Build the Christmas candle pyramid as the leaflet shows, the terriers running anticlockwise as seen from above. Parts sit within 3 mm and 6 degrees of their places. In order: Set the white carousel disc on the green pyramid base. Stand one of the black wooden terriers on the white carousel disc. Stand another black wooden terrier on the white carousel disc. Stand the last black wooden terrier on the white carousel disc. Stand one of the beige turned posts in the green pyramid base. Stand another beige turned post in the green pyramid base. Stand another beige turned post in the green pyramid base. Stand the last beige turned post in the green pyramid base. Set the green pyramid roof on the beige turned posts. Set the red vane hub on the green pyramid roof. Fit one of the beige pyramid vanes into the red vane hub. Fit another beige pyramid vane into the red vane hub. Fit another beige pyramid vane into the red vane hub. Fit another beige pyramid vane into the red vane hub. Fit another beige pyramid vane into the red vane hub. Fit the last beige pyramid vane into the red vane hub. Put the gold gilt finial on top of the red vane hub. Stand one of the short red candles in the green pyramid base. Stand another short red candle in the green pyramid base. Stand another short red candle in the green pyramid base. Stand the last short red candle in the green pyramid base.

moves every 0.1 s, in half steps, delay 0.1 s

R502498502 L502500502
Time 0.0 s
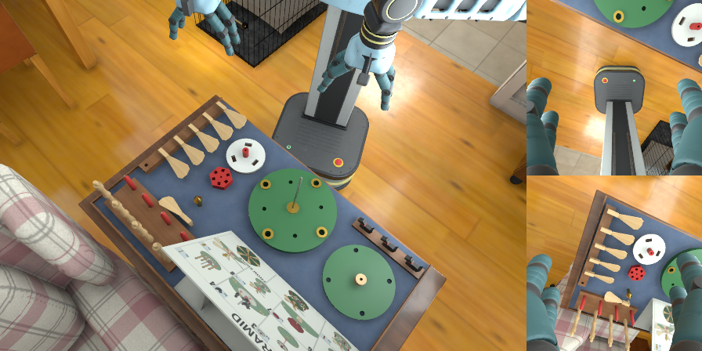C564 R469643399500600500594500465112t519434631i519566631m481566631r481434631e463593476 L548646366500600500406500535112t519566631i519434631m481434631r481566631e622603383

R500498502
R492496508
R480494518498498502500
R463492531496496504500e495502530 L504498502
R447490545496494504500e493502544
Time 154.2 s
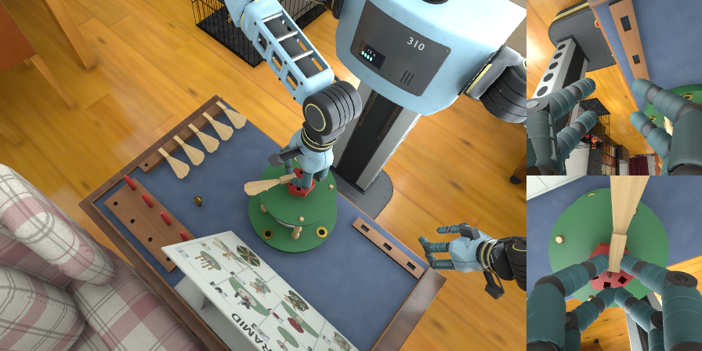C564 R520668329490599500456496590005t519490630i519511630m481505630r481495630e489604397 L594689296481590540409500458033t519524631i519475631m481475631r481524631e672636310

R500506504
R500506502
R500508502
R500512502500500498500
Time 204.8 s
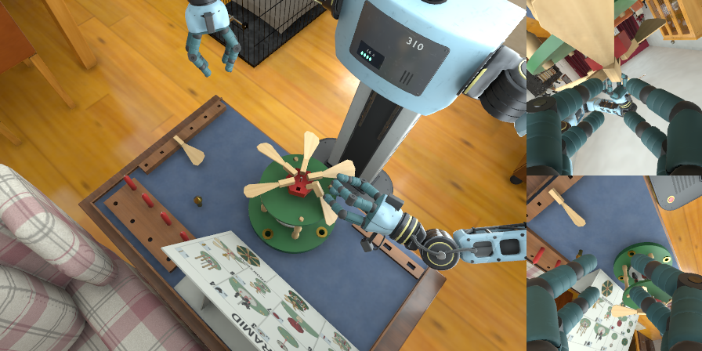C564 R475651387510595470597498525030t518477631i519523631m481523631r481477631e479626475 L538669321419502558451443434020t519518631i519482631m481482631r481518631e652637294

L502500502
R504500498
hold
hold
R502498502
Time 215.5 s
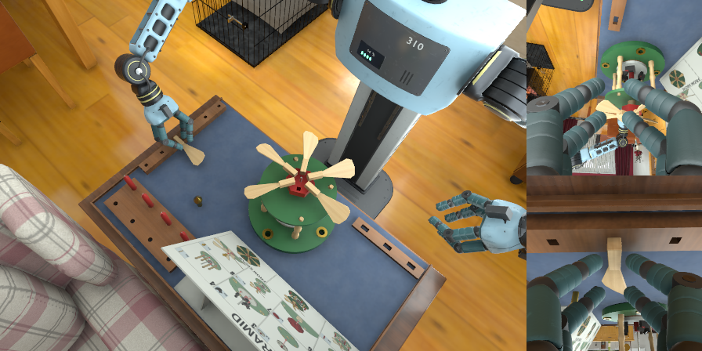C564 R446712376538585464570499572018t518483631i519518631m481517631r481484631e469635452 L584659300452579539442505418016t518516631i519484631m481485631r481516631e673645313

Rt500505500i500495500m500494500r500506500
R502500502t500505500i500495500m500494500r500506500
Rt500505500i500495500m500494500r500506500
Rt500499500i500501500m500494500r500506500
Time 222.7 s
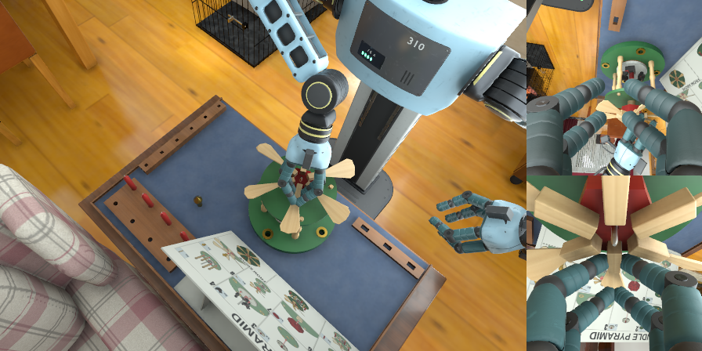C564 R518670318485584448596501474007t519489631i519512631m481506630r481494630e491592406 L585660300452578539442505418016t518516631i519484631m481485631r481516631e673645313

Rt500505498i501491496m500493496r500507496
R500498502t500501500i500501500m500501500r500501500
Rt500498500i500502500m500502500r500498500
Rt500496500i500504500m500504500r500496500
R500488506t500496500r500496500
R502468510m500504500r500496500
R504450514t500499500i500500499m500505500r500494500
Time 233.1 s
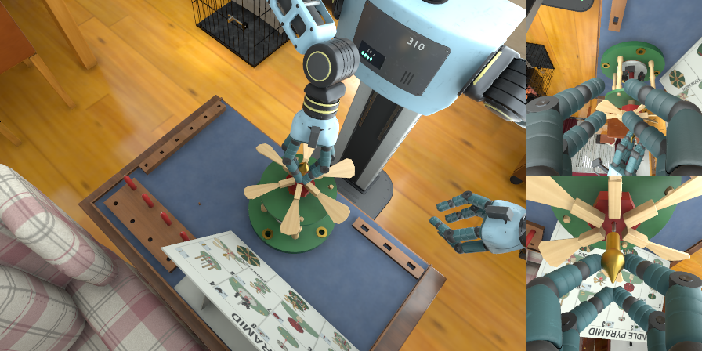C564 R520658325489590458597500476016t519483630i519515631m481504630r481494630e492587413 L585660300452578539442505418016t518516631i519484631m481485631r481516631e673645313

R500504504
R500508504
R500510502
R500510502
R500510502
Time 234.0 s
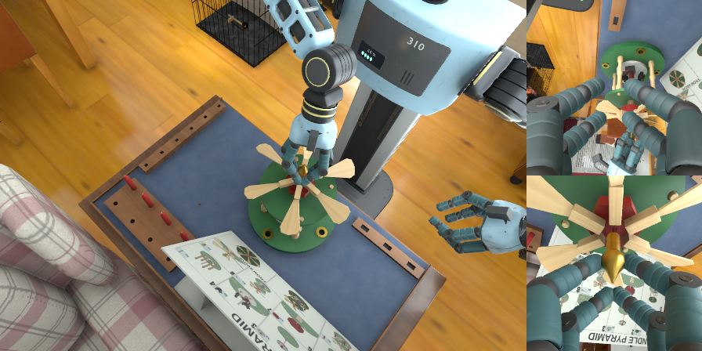C564 R520661325489590458597500476016t519483630i519515631m481504630r481494630e491587412 L585660300452578539442505418016t518516631i519484631m481485631r481516631e673645313

R500520502
hold
R500506504
hold
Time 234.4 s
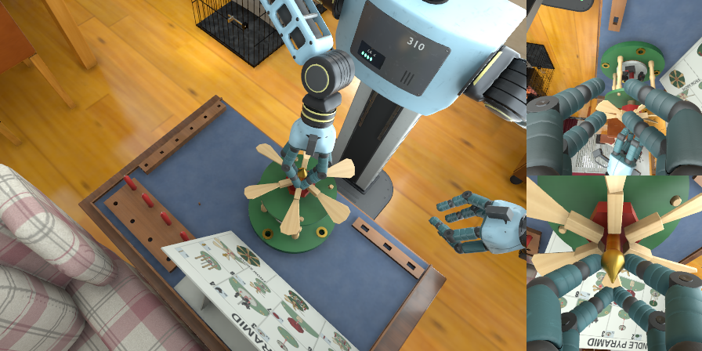C564 R520665325489590458597500476016t519483630i519515631m481504630r481494630e491588411 L585660300452578539442505418016t518516631i519484631m481485631r481516631e673645313

hold
hold
Rt500507498i500487495m500488494r500511495
R498498504t500501500i500501500m500499500r500499500
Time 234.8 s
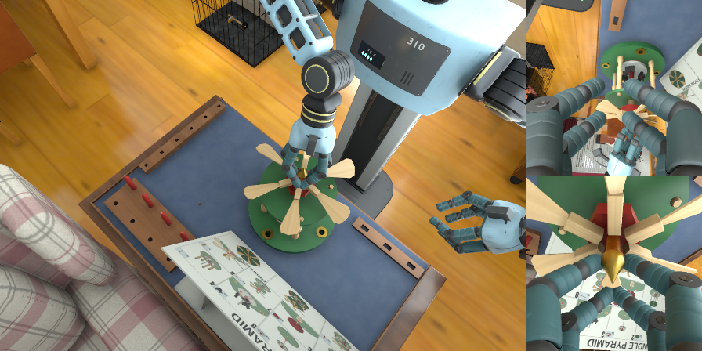C564 R520665325489590458597500476016t519483630i519515631m481504630r481494630e491588411 L585660300452578539442505418016t518516631i519484631m481485631r481516631e673645313

Rt500498500i500502500m500502500r500498500
R500494504t500496500i500504500m500504500r500497500
R502476506t500489500i500509500m500515500r500486500
R496454512i500509500m500518500r500485500
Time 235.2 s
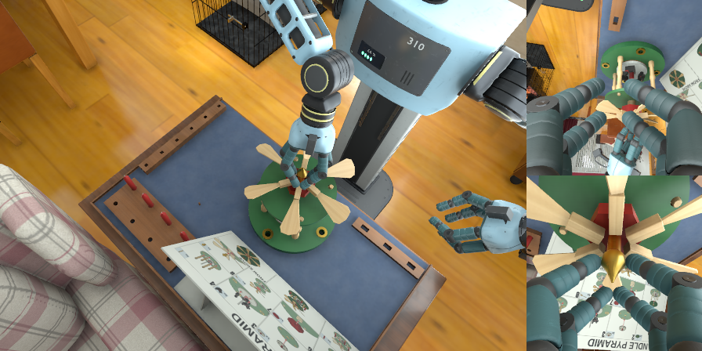C564 R520664325489590459597500476023t519479630i519519631m481507631r481490631e491588411 L585660300452578539442505418016t518516631i519484631m481485631r481516631e673645313

R470440523498500500500t500496500i500505500m500515500
R439440531496498500500t500502500i500501500
R405452540496496500500m500504500r500497500
R385468542494494500500
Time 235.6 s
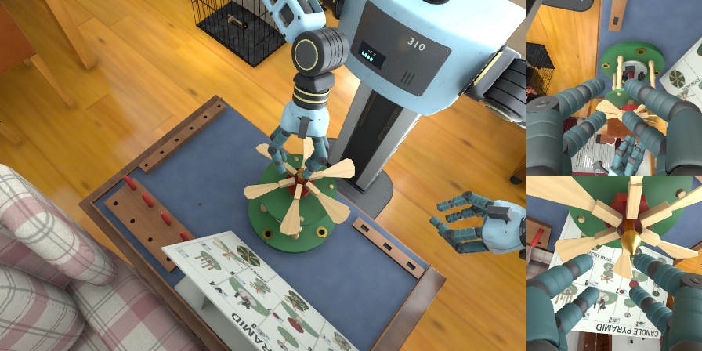C564 R514654328490590457597500477035t519474631i519525631m481524631r481476631e488587418 L585660300452578539442505418016t518516631i519484631m481485631r481516631e673645313

R375478542494492500500
R373484541494492502500
R371486543494492502500e467544577
R371492543492494502500
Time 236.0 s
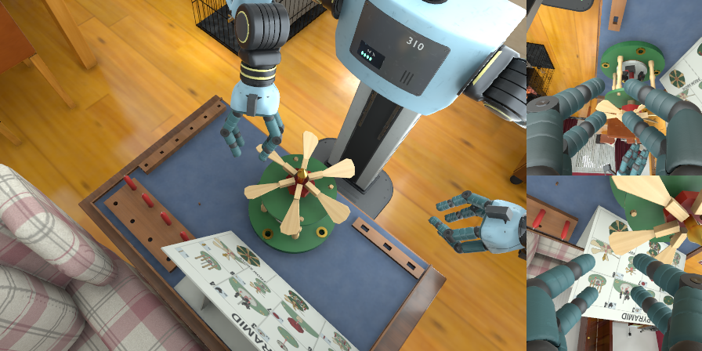C564 R491650335492588453598499482034t519475631i519525631m481525631r481475631e479594434 L584659300452578539442505418016t518516631i519484631m481485631r481516631e673645313

R373504543492492502500
R375522542492492502500
R379542538492492502500
R387560536490492502500
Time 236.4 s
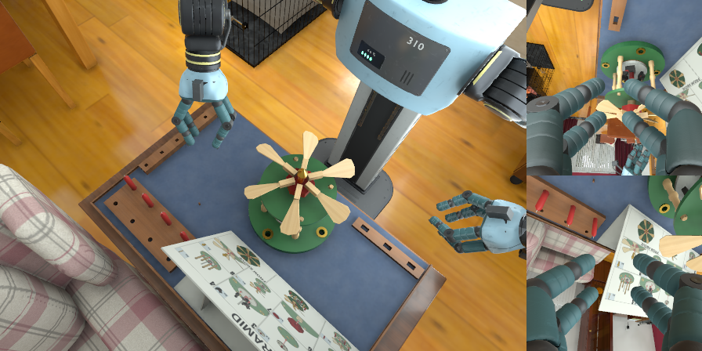C564 R469652342495586449599498487034t519475631i519525631m481525631r481475631e474604446 L585659300452578539442505418016t518516631i519484631m481485631r481516631e673645313

R397576534490492502500
R403586534490492502500
R407592532492492502500
R407592532492494502500e490542504
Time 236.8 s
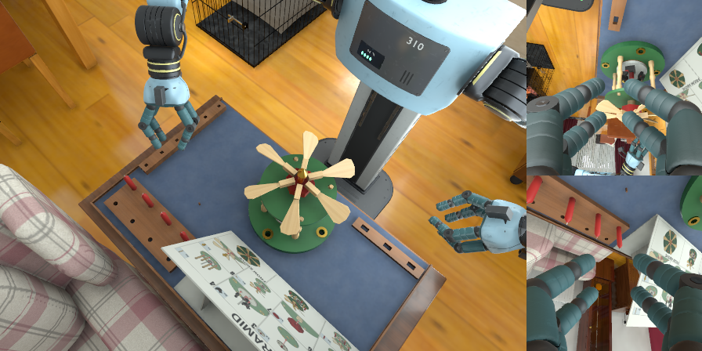C564 R450665348498582443600498493034t519475631i519525631m481525631r481475631e471615452 L584659300452578539442505418016t518516631i519484631m481485631r481516631e673645313

R409592530492494502500
R409592530490494502500
R409594530492494504500
R409594528492494504500
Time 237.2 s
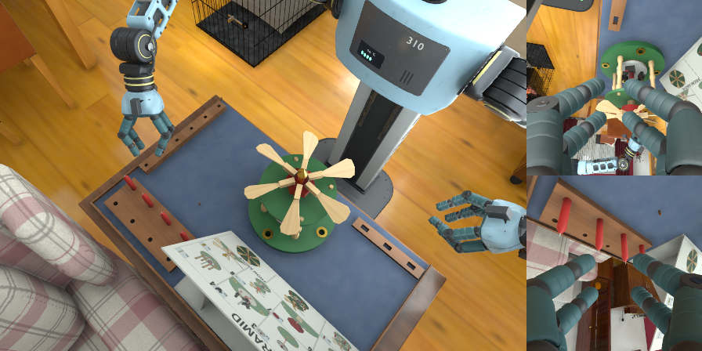C564 R434682353500580439600498498034t519475631i519525631m481525631r481475631e470623453 L584659300452578539442505418016t518516631i519484631m481485631r481516631e673645313

R412596524494494502500
R420594516494496502500
R444584495494498502500
R470568479
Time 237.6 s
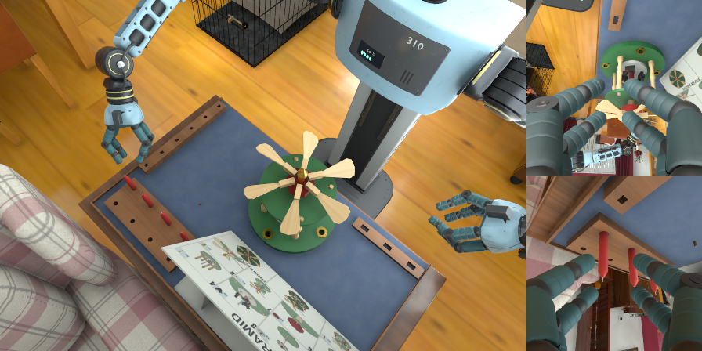C564 R418699356502577437600499502034t519475631i519525631m481525631r481475631e468632446 L584659300452579539442505418016t518516631i519484631m481485631r481516631e673645313

R490542476
hold
hold
hold
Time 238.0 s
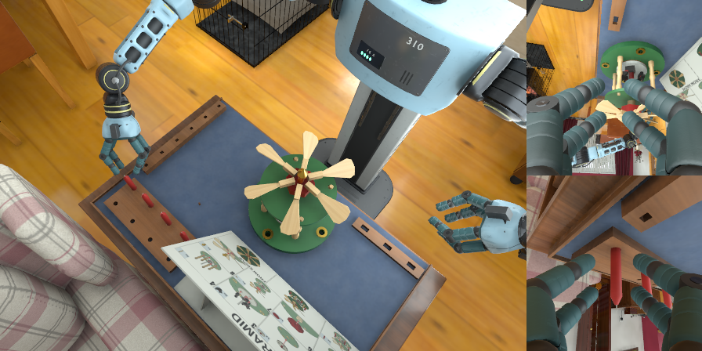C564 R415706353501577436600500502034t519475631i519525631m481525631r481475631e467639439 L584659300452579539442505418016t518516631i519484631m481485631r481516631e673645313

hold
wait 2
R504498498
hold
R504498498
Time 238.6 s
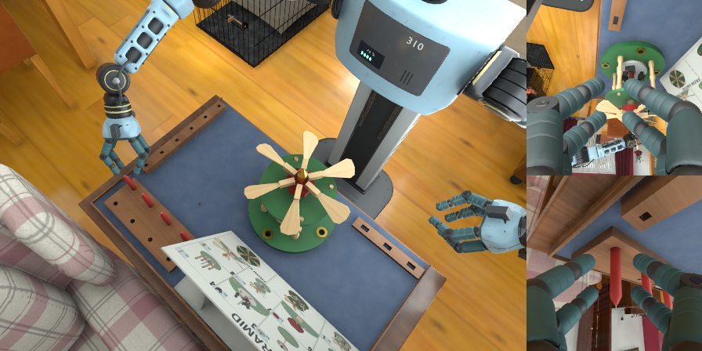C564 R416706353501577436600500501034t519475631i519525631m481525631r481475631e467639439 L584659300452579539442505418016t518516631i519484631m481485631r481516631e673645313

hold
hold
hold
R502508492t500504500i500495500m500495500r500505500
R502520484
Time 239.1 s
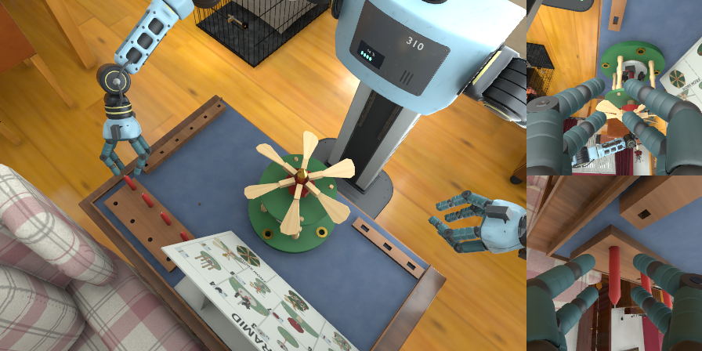C564 R416706353501576436600500501034t519475631i519525631m481525631r481475631e467638439 L584659300452579539442505418016t518516631i519484631m481485631r481516631e673645313

R504524480t500504500i500495500m500495500
R502522484t500504500i500495500m500495500r500505500
Rt500504500i500495500m500495500
R502504498t500504500i500495500m500495500r500505500
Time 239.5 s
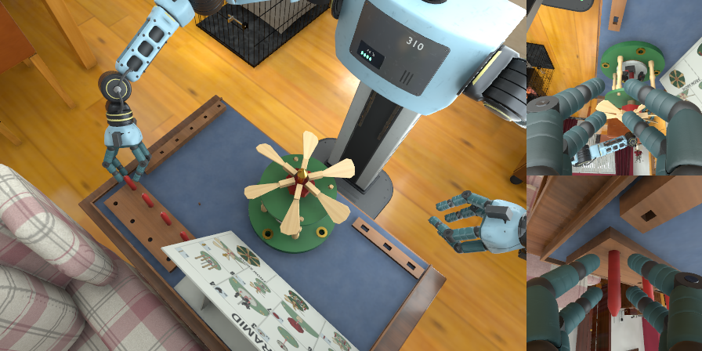C564 R416710349501577436600500502023t519480631i519519631m481519631r481481631e467641435 L584659300452579539442505418016t518516631i519484631m481485631r481516631e673645313

Rt500504500i500495500m500495500r500505500
Rt500504500i500495500m500495500r500505500
Rt500504500i500495500m500495500r500505500
Rt500504501i500495500m500499500r500499500
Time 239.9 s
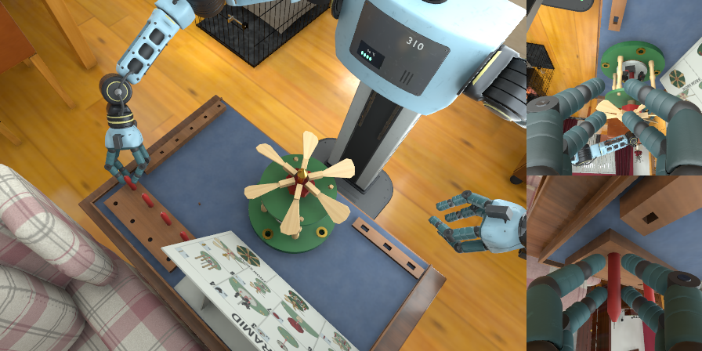C564 R416710349501576436600500501012t519485631i519514631m481514631r481486631e467641434 L584659300452579539442505418016t518516631i519484631m481485631r481516631e673645313

Rt500504501i500495500r500499500
Rt500505500i500495500m500500499
Rt500506499i500495500
Rt500502499i500499499m500498499r500502499
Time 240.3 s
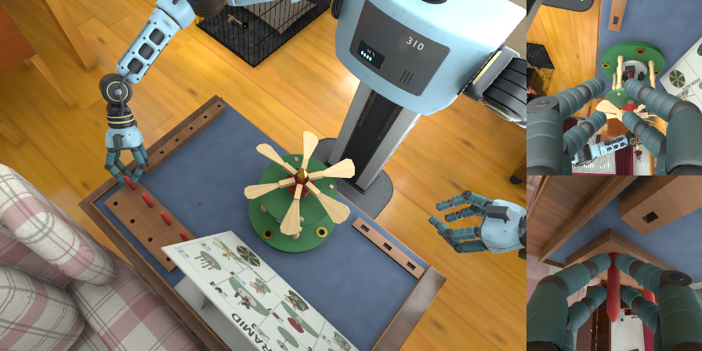C564 R416710349501576436600500501001t519490631i519508631m481513632r481485631e467641434 L584659300452579539442505418016t518516631i519484631m481485631r481516631e673645313

Rt500505498i500491496m500488496r500512496
Rt500513493i500479488m500476489r500524489
Rt500515491i500477485m500474486r500526486
Rt500508496i500487493m500484493r500516493
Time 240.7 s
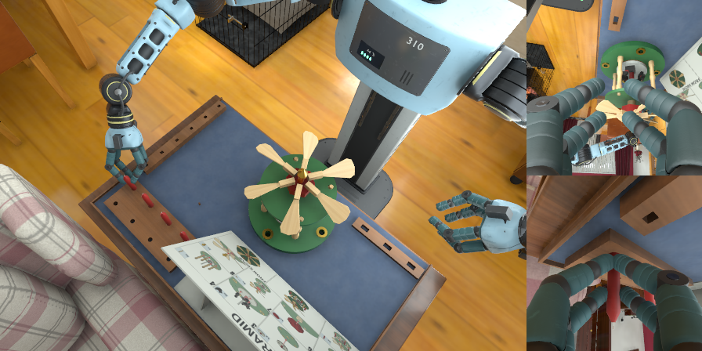C564 R416710349501576436600500501000t519494630i519504630m481511631r481487631e467641434 L584659300452579539442505418016t518516631i519484631m481485631r481516631e673645313

Rt500501499i500497498m500494497r500506497
Rt500499500i500500499m500496498r500504498
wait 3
Rt500505498i500493497m500489496r500511496
Rt500514493i500480488m500476488r500524488
Rt500516491i500476485m500472484r500528485
Rt500508496i500486493m500482492r500519492
Rt500501499i500496498m500492497r500509497
Rt500498501i500501500m500496499r500504499
Rt500498501i500501500
Rt500499500
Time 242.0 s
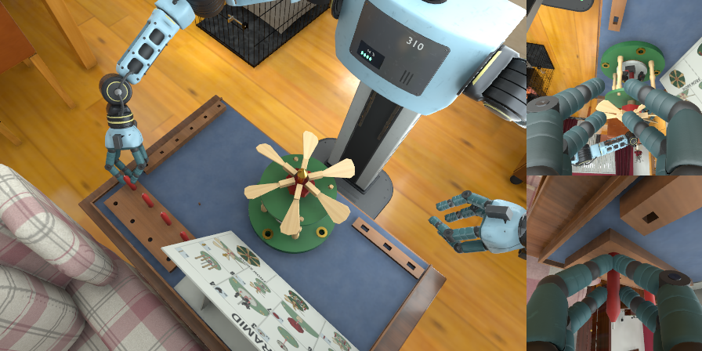C564 R416710349501576436600500501000t519492629i519505629m481512631r481486631e467641434 L584659300452579539442505418016t518516631i519484631m481485631r481516631e673645313

Rt500505498i500493496m500488495r500513495
Rt500514492i500480487m500475486r500526486
Rt500520487i500471478m500465476r500536477
Rt500513492i500479487m500472484r500527485
Rt500506497i500489494m500481491r500518491
Rt500499500i500498499m500491496r500509496
Rt500496502i500504502m500496499r500504499
Ri500504501
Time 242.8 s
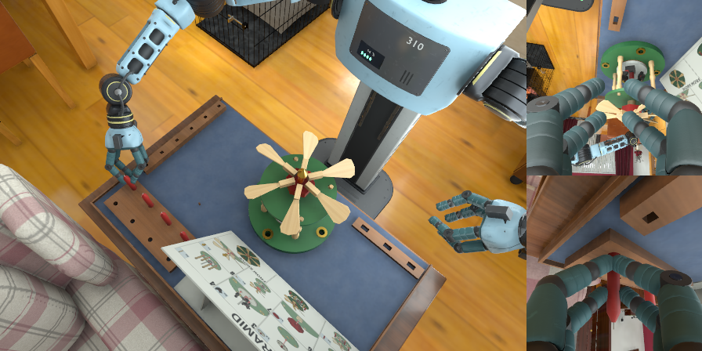C564 R416710349501576436600500501000t519493628i519504628m481511631r481487631e467641434 L584659300452579539442505418016t518516631i519484631m481485631r481516631e673645313

Rt500499500i500501500m500494498r500506498
Rt500510495i500485492m500479490r500521490
Rt500519489i500473482m500468480r500532481
Rt500518489i500475482m500467478r500533479
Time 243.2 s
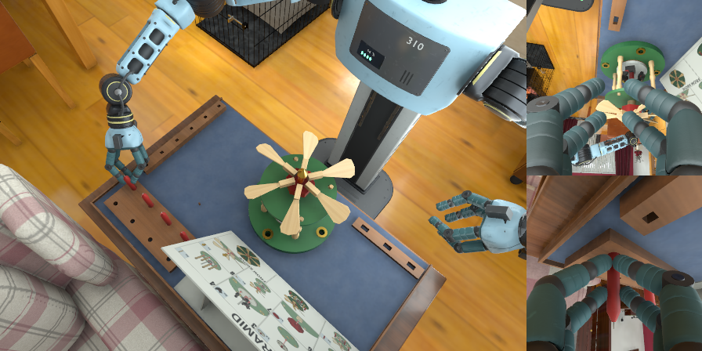C564 R416710349501576436600500501000t519492629i519505628m481511631r481487631e467641434 L584659300452579539442505418016t518516631i519484631m481485631r481516631e673645313

Rt500511494i500484490m500475486r500525487
Rt500504498i500493496m500484492r500516493
Rt500497502i500503502m500494498r500506498
Rt500496502i500505502m500496499r500504499
Rm500495498
Rt500503499i500496498m500489495r500511496
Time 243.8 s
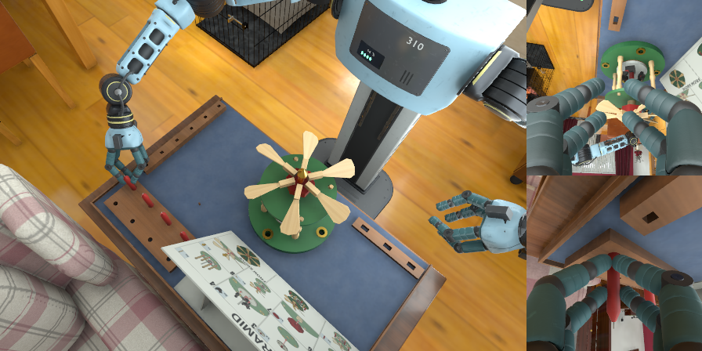C564 R416710349501576436600500501001t519490630i519507629m481512631r481486631e467641434 L584659300452579539442505418016t518516631i519484631m481485631r481516631e673645313

Rt500514493i500481489m500476487r500524487
Rt500522487i500470479m500465477r500535477
Rt500517490i500476483m500468479r500533479
Rt500511494i500484490m500476486r500524487
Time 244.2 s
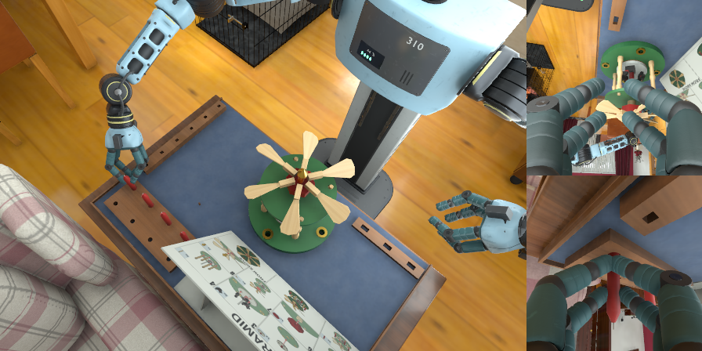C564 R416710349501576436600500501000t519493628i519503627m481511631r481487631e467641434 L584659300452579539442505418016t518516631i519484631m481485631r481516631e673645313

Rt500504498i500493496m500484493r500516493
Rt500497501i500503501m500494498r500506498
Rt500496502i500505502m500496499r500504499
hold
Rt500504499i500495498m500488495r500512495
Rt500515493i500480489m500475486r500526487
Rt500522487i500470479m500465476r500536477
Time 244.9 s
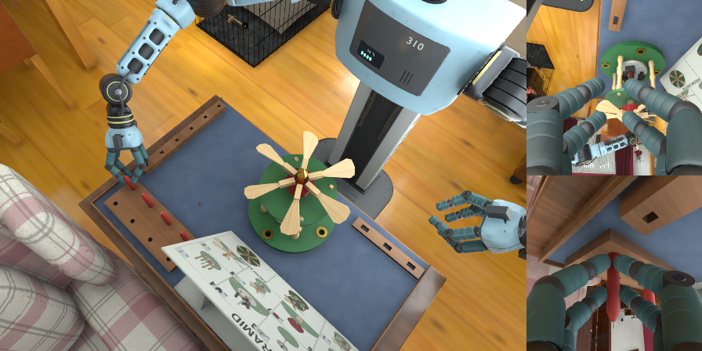C564 R416710349501576436600500501000t519490629i519507628m481512631r481486631e467641434 L584659300452579539442505418016t518516631i519484631m481485631r481516631e673645313

Rt500516491i500477484m500469480r500531481
Rt500509495i500486492m500477488r500523488
Rt500503499i500495497m500486494r500514494
Rt500496502i500505502m500496499r500504499
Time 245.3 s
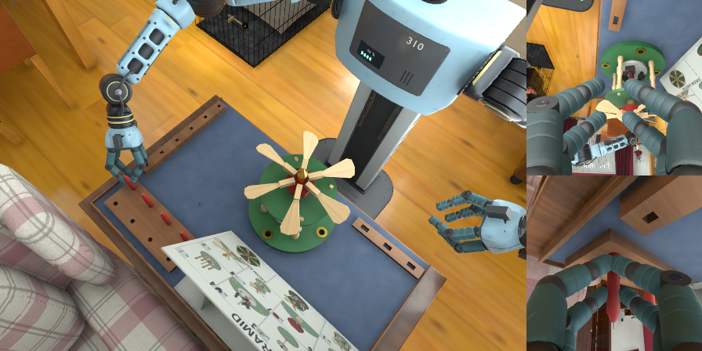C564 R416710349501576436600500501000t519493628i519503627m481511631r481487631e467641434 L584659300452579539442505418016t518516631i519484631m481485631r481516631e673645313

Ri500505502m500496498
Rr500505498
Rt500505498i500494498m500488495r500512495
Rt500515492i500480488m500474486r500526486
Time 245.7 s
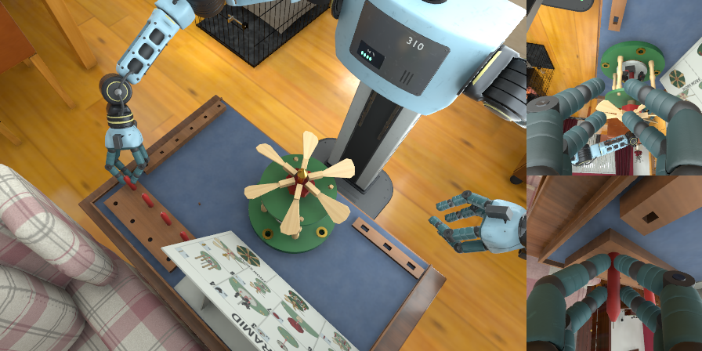C564 R416710349501576436600500501002t519490630i519508629m481512631r481486631e467641434 L584659300452579539442505418016t518516631i519484631m481485631r481516631e673645313

Rt500522487i500470479m500464476r500535477
Rt500516490i500476483m500468479r500532480
Rt499510495i500485491m500476487r500524488
R500494504t499503499i500494497m500485494r500515494
R500488504t500496501i500504501m500495498r500505498
R502480502t500496502i500505502m500496499r500504499
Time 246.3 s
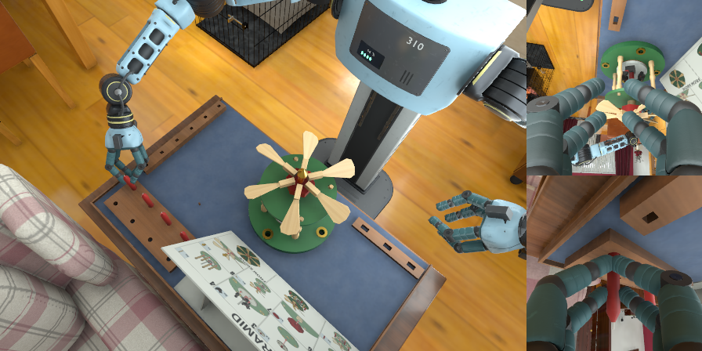C564 R416710349501576436600500501000t519493628i519504627m481511631r481487631e467641434 L584659300452579539442505418016t518516631i519484631m481485631r481516631e673645313

R504474502t500497501m500495498r500505498
R512462502500496500500t500507497i500490495m500484492r500517493
R524454502500490500500t500517491i500476485m500471483r500529483
R556458499500476500500t500520488i500471479m500465476r500536477
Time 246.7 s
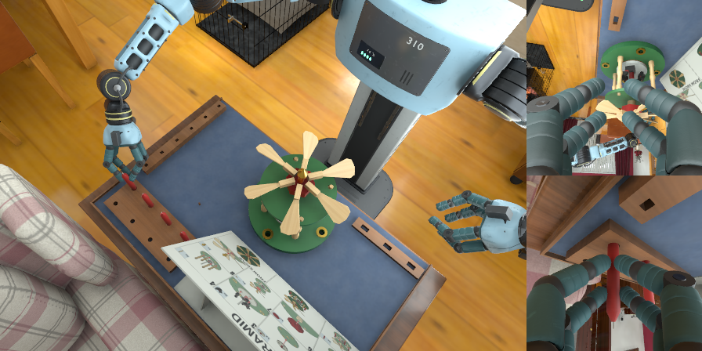C564 R416706349501577436600500502000t519491629i519506628m481511631r481486631e467639436 L584659300452578539442505418016t518516631i519484631m481485631r481516631e673645313

R588472498500462500500t500514493i500480487m500471483r500529483
R612486498500448500500t500507497i500489494m500480490r500520490
R620496498500440500500t500501500i500499499m500489495r500511495e500494512
R622500498500432498500t500496502i500505503m500496499r500504499e500494494
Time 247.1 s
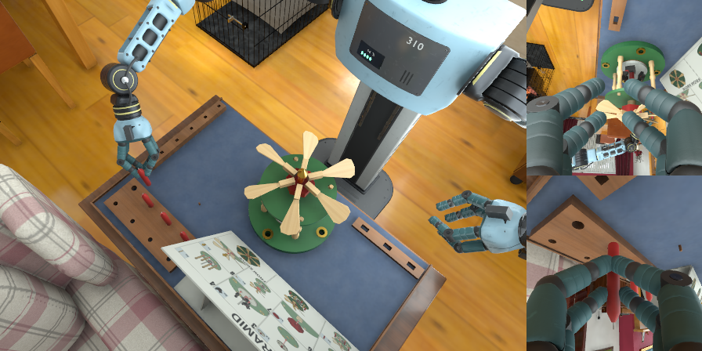C564 R430701349513577437598501521000t519493628i519503627m481511631r481487631e467635441 L584659300452578539442505418016t518516631i519484631m481485631r481516631e673645313

R624500496500428498500i500505502e500498484
R624500496500424498500
R624500496500422500500t500507497i500490495m500484493r500517493
R624500496500424500500t500517491i500476485m500471483r500529484
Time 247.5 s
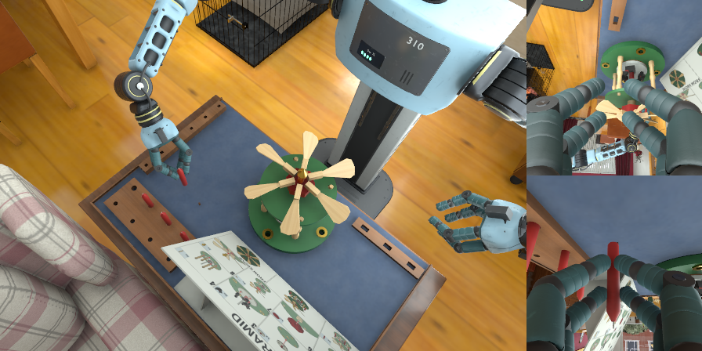C564 R451701348537577448581500559002t519489630i519508629m481512631r481486631e467635440 L584660300452579539442505418016t518516631i519484631m481485631r481516631e673645313

R626500496500426500500t500521488i500471480m500465476r500535477
R626500494500430498500t500514492i500480487m500471482r500529483
R624500494500434498500t500507497i500489494m500480490r500520490
R616502494500442498500t500501500i500498499m500489495r500511495
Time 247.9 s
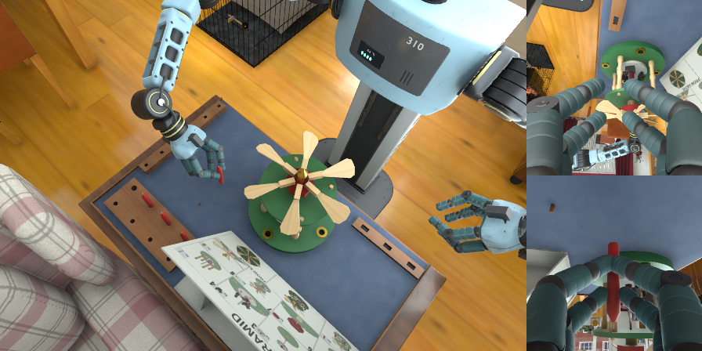C564 R474701348556577470547501588000t519493628i519503627m481511631r481487631e467635434 L584659300452579539442505418016t518516631i519484631m481485631r481516631e673645313

R606502496500454500500t500496501i500505502m500496498r500504498
R592502494500470500500t500496501
R576502495500484500500t500498501
R550502495t500508497i500490495m500484493r500517493e502494482
